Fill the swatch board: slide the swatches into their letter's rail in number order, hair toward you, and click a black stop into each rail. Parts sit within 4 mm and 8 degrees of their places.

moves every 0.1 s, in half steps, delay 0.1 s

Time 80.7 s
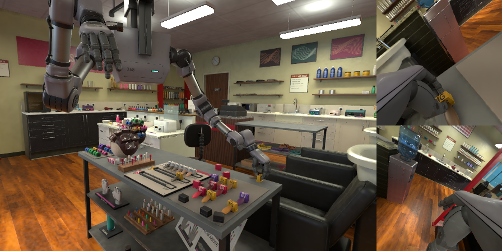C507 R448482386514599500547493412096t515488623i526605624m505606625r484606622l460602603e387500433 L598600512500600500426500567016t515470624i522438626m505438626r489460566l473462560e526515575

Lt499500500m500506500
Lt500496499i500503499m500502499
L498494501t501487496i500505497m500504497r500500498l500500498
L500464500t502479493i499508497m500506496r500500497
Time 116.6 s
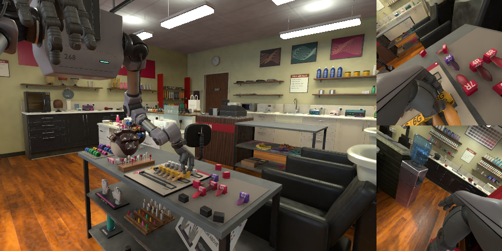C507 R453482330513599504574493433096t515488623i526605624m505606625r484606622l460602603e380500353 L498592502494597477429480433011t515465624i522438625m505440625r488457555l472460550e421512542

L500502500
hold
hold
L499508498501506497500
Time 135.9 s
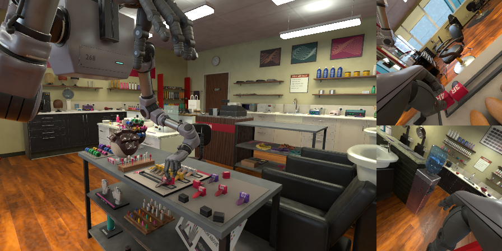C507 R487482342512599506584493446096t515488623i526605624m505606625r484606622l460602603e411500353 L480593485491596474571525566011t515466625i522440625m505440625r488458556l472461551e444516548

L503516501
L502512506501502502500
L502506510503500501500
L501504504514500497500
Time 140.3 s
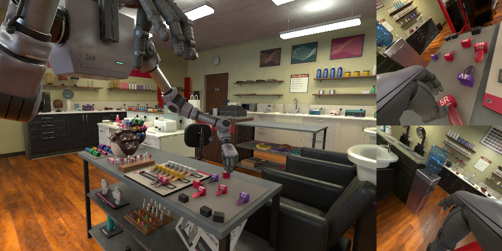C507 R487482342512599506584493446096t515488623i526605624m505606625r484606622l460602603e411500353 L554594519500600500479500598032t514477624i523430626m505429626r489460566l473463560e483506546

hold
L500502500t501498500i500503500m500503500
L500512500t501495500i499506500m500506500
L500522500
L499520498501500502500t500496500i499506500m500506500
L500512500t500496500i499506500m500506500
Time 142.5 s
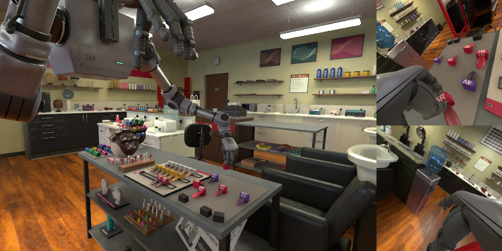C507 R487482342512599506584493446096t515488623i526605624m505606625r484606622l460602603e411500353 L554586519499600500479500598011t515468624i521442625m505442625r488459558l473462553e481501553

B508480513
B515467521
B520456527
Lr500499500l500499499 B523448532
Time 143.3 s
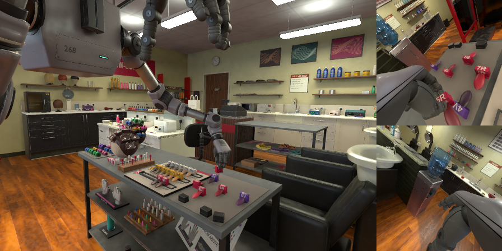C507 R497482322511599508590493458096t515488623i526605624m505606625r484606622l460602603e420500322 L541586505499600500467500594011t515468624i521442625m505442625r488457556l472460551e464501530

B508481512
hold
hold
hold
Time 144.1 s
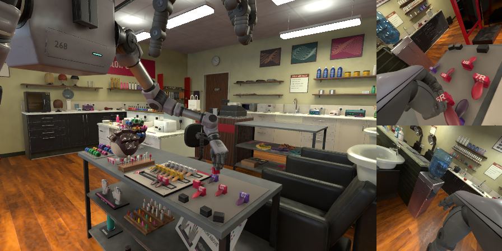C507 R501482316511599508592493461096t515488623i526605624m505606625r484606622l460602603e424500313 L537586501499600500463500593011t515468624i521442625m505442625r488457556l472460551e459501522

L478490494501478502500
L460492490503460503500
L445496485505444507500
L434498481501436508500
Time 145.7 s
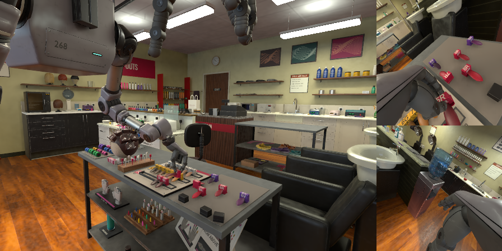C507 R501482316511599508592493461096t515488623i526605624m505606625r484606622l460602603e424500313 L487586487491598482415483450011t515468624i521442625m505442625r488457556l472460551e397508511

L476530494496476501500
L488522498498488501500
L497510499
Lt503480493
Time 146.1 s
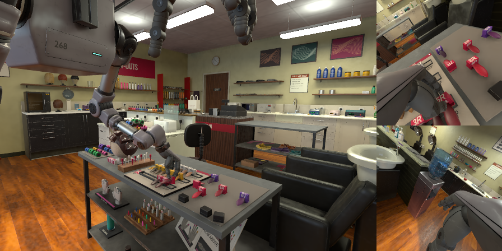C507 R501482316511599508592493461096t515488623i526605624m505606625r484606622l460602603e424500313 L481592485495597478428481434011t515468624i521442625m505442625r488457556l472460551e392511501

hold
L501500502
hold
hold
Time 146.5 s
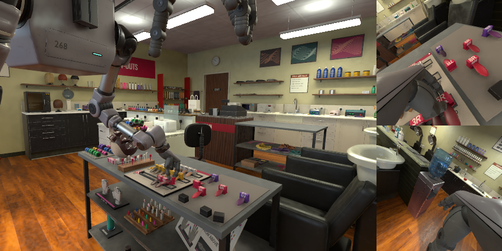C507 R501482316511599508592493461096t515488623i526605624m505606625r484606622l460602603e424500313 L481593485495597478427481434011t515468624i521442625m505442625r488457556l472460551e392511501

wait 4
L500510500498498501500
L499518503496496500500
L499516509
L501506513
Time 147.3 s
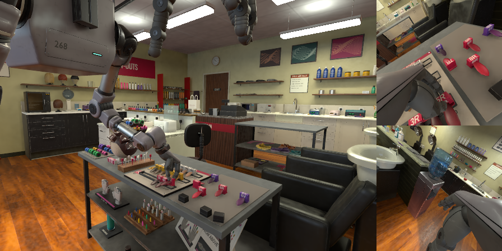C507 R501482316511599508592493461096t515488623i526605624m505606625r484606622l460602603e424500313 L481595485495597476428480433011t515468624i521442625m505442625r488457556l472460551e393511501

L500504504514498497500
L497506493527498492500
L494508485532498489500
L491506488532498489500
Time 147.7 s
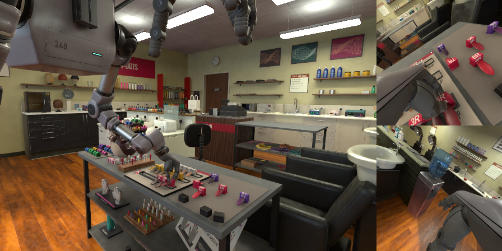C507 R501482316511599508592493461096t515488623i526605624m505606625r484606622l460602603e424500313 L481596486498599485429488431011t516468624i521442625m505442625r488457556l472460551e392512497

L487504499521500494500
L483504511
L477502522m500507497
L473502524
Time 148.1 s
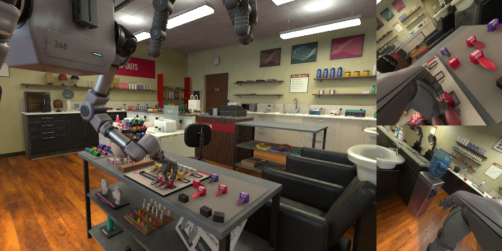C507 R501482316511599508592493461096t515488623i526605624m505606625r484606622l460602603e424500313 L478597486503600500429502430011t516468624i521442625m505442625r488457556l472460551e388514489

L475500523
L479500519
L489502511
hold
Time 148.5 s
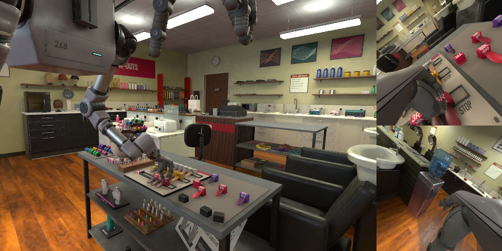C507 R501482316511599508592493461096t515488623i526605624m505606625r484606622l460602603e424500313 L473597491503600500429502430011t516468624i521442625m505442625r488457556l472460551e385510494

hold
hold
L500500500t502485495i499508497m500506498
L500498500t500495499i500503499m500502499
L500488500t500501500i500499500m500499500
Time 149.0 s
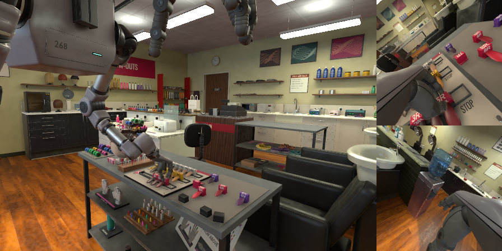C507 R501482316511599508592493461096t515488623i526605624m505606625r484606622l460602603e424500313 L473597491503600500429502430012t516468624i521442625m505442625r488457556l472460551e385510494

L506480498
L526476494500498500500t500501500
L549476487i500499500m500499500
L576486481500498500500t500504500i501494500m500494500r500502504l500501503
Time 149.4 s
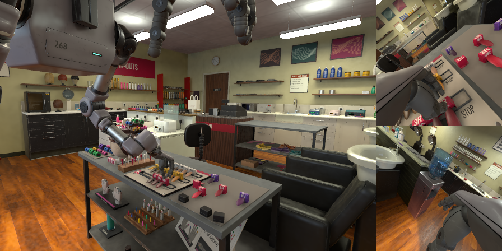C507 R501483316511599508592493461096t515488623i526605624m505606625r484606622l460602603e424500313 L476593491503600500429502429014t515470624i522441626m505441625r488457556l472460551e385510494

L594496478501498502500t500507500i501491500m500491500r500501505l501502505
L604500474501496502500t500508500i501491500m500490500r500501505l501503506
L606498473501496502500t500504500r500501506l500501505
L607498473501496502500t500501500m500497500l500500504
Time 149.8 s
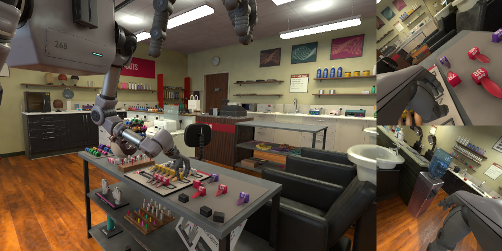C507 R501482316511599508592493461096t515488623i526605624m505606625r484606622l460602603e424500313 L496592485502600500431501428031t515477624i522431626m505431625r488458561l473463556e400519490

L608498474r500501504
L606500473500498500500
L604500474500496500500
L604498474500496500500
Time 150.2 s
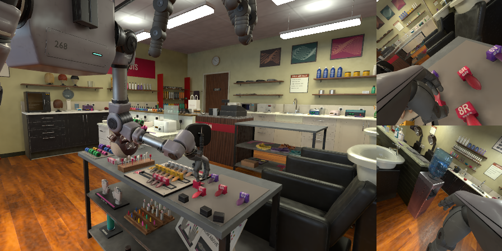C507 R501482316511599508592493461096t515488623i526605624m505606625r484606622l460602603e424500313 L519592480501600500432501426032t515477624i523430626m505430625r489460566l473462559e421526483

L596498477501496502500
L581502481
L561506485
L531510492
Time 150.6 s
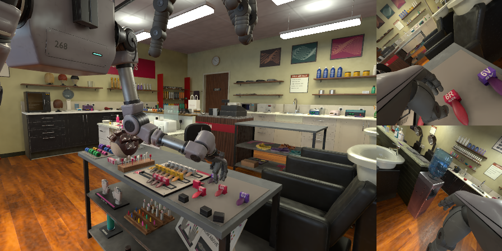C507 R501482316511599508592493461096t515488623i526605624m505606625r484606622l460602603e424500313 L539592475500600500434500425032t515477624i523430626m505430625r489460566l473462559e442527475

L512512497
L502510499
L502506499
hold
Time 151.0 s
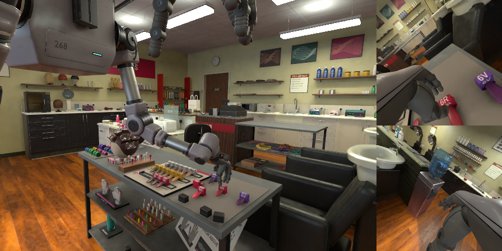C507 R501482316511599508592493461096t515488623i526605624m505606625r484606622l460602603e424500313 L541594474500600501434500425032t515477624i523430626m505430625r489460566l473462559e447527472

L500500500
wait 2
L500512500497500499500t500497500i500504500m500504500
L500524500t500495500i499506500m500505500
L501522502m500505500
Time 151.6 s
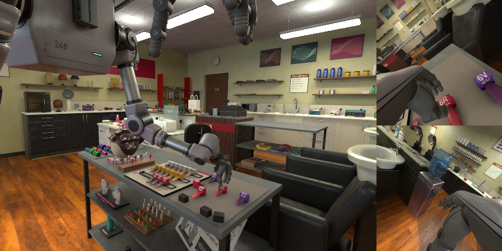C507 R501482316511599508592493461096t515488623i526605624m505606625r484606622l460602603e424500313 L542595474500600500434500425031t515477624i522431626m505430625r489460566l473462559e447527472

L500512500t500496500i499506500m500505500
Lt500496500i499506500m500505500
Li499506500m500505500
L500500500t500496500i499507500m500505500
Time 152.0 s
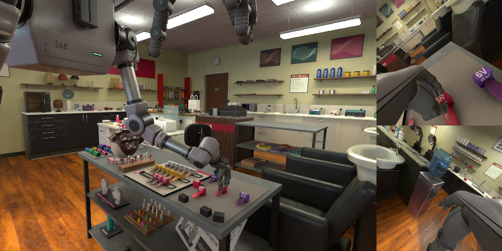C507 R501482316511599508592493461096t515488623i526605624m505606625r484606622l460602603e424500313 L542598474500600499434500425018t515471624i522438626m505437625r489460566l473462559e448527472

Lt500499500i500503499m500505500
Lt500501500i500501499m500506500
L500498500t500492498i500506498m500503498
L500486500t501483495i499509497m500505496r500500497l500500498
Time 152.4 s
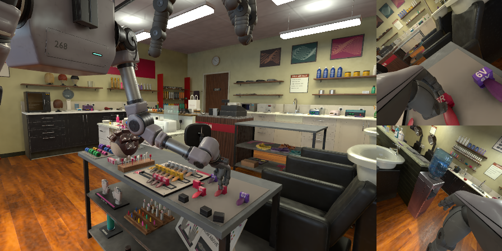C507 R501482316511599508592493461096t515488623i526605624m505606625r484606622l460602603e424500313 L542598474501600499434500425014t515471625i521442626m505442626r489460566l473462559e448527472

L498470501t502477492i499511496m500507495
L488454503r500500497l500500497
L472446507498502501500t503479493i499511496r500500497
L444456511494504502500t503480494i499512496l500500498
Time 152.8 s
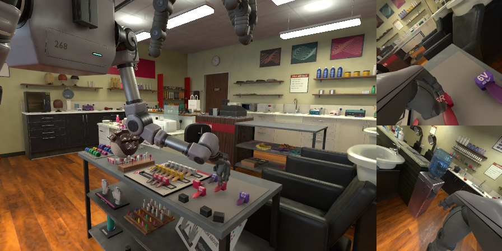C507 R501482316511599508592493461096t515488623i526605624m505606625r484606622l460602603e424500313 L541592475501600499434500425011t515469624i521443625m505442625r489460563l473462557e445527473

L418472515490504502500r500500497l500500498
L400488518488504503500
L391498519488506503500r500499497l500499498
L391500519488506503500
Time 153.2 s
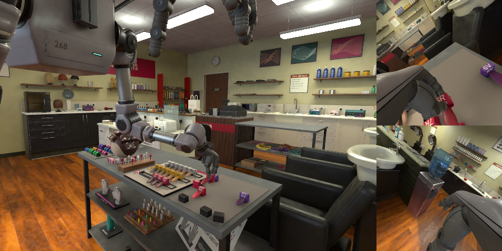C507 R501482316511599508592493461096t515488623i526605624m505606625r484606622l460602603e424500313 L525585477500600493432495427011t515469624i521443626m505442625r489460559l473462555e429527483

L390502522488504503500r500499498l500499498
L390502522488506503500
L391504519489506504500r500499499l500499498
L403516517491504504500
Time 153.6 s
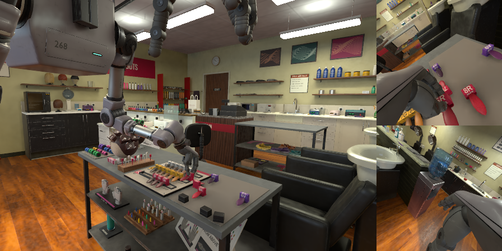C507 R501482316511599508592493461096t515488623i526605624m505606625r484606622l460602603e424500313 L501585482498599485429488431011t515469624i521443626m505442625r488459557l473461552e407520496

L418528515490504502500
L440530511
L464526508496502501500
L486520501
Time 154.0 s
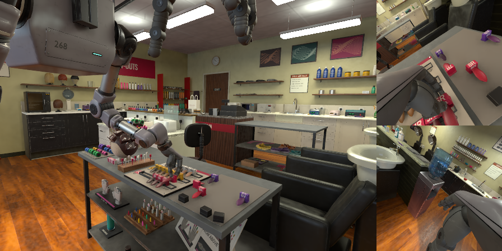C507 R500483316511599508592493461096t515488623i526605624m505606625r484606622l460602603e424500313 L483590485496598479427482434011t515469624i521443626m505442625r488458556l472460551e393511501

L496510501
hold
hold
hold
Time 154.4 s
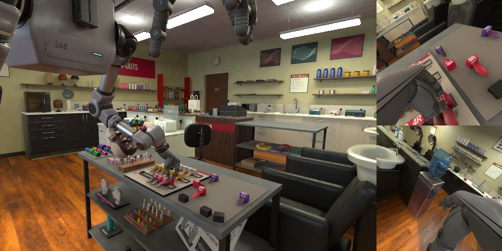C507 R501482316511599508592493461096t515488623i526605624m505606625r484606622l460602603e424500313 L481593485495597478427481434011t515469624i521443626m505442625r488458556l472460551e392511501

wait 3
L501510504492492497500
L502518506486486493500
L502514510489490494500
L502506510499496496500
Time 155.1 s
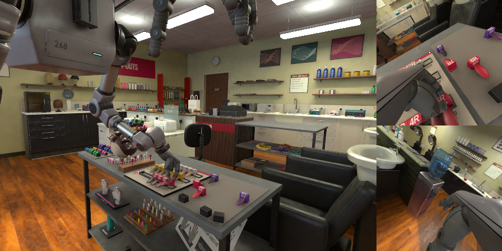C507 R501482316511599508592493461096t515488623i526605624m505606625r484606622l460602603e424500313 L481595485499596473430480432011t515469624i521443626m505442625r488458556l472460551e392510502

L501502504513498495500
L497504493525498492500
L493508488533498491500
L491508488533498491500
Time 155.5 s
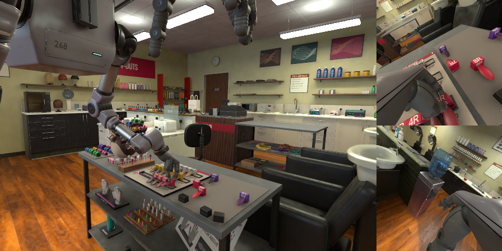C507 R501482316511599508592493461096t515488623i526605624m505606625r484606622l460602603e424500313 L481596486503598480431487429011t515469624i521443626m505442625r488458556l472460551e391511499

L487506499521500494500
L481502512t503480493m500507498r500499499l500499500
L475500523
L474502526
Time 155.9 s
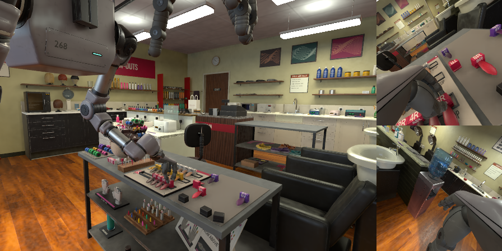C507 R501482316511599508592493461096t515488623i526605624m505606625r484606622l460602603e424500313 L479596486508600495431502428011t515469624i521443626m505442625r488457556l472460551e388513491

L475502523
L481502518
L489502511
hold
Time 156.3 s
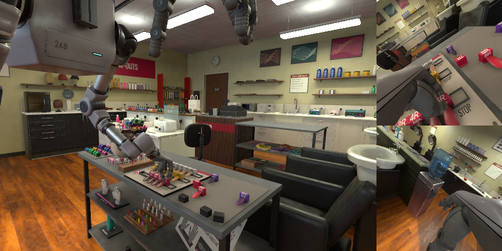C507 R501482316511599508592493461096t515488623i526605624m505606625r484606622l460602603e424500313 L474596491508600495431502428011t516469624i521443626m505442625r488457556l472459551e385509495

hold
L498500501t501484495i499509497m500505498
L500498500t500495499i500503499m500502499
L500490500t500501500i500499500m500499500
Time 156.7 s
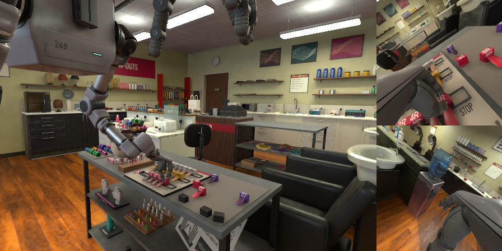C507 R501482316511599508592493461096t515488623i526605624m505606625r484606622l460602603e424500313 L473596491508600495431502428011t516469624i521443626m505442625r488457556l472459551e384508496

L506480498
L525476497501500502500i500499500m500499500
L545478495501498504500t500501500i500499500m500499500
L574488492503498503500t500504500i501493500m500494500r500502504l500502503
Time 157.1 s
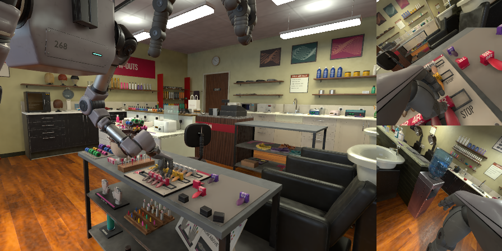C507 R501483316511599508592493461096t515488623i526605624m505606625r484606622l460602603e424500313 L475593491507600495431501428014t515470624i521441626m505441625r488457556l472459551e385509496

L593496491504498505500t500507500i501490499m500491500r500503506l501503505
L603498489504498505500t500508500i501490499m500490500r500502507l501502506
L601498490504500505500t500505500r500501506l500501505
L591504492504500505500t500501500r500500504
